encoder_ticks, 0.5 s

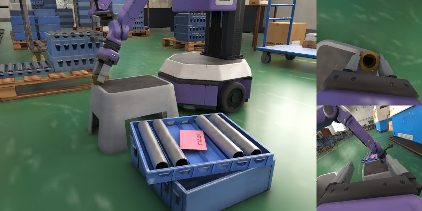R joints 103 45 40 89 54 -71 70, 518 -101 469, 0 100 -7, 100 -1 -8, 94. L joints 99 -4 16 67 -81 -23 -84, 658 134 246, 50 6 -86, 11 -99 0, 50. Torso joints 248. Camera 928 1144 496, -45 -83 -34, -88 48 -1
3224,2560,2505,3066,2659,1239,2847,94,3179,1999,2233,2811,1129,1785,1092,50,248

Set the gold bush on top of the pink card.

3223,2560,2505,3066,2659,1239,2846,94,3292,2031,2176,2964,1027,1835,1220,40,249
